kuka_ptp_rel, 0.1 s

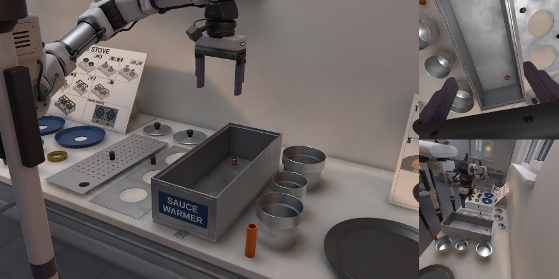R joints -9 111 72 105 65 101 82, 538 -328 1166, 0 0 -100, 5 100 0, 92. Torso joints 687. Base. Camera -304 -757 1445, 81 43 -41, 48 -88 2

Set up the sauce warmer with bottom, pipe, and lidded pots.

PTP_REL {A1 -0.11, A2 -1.68, A3 1.71, A4 -1.03, A5 2.18, A6 -0.66, A7 3.23}
GRIP(85.0)
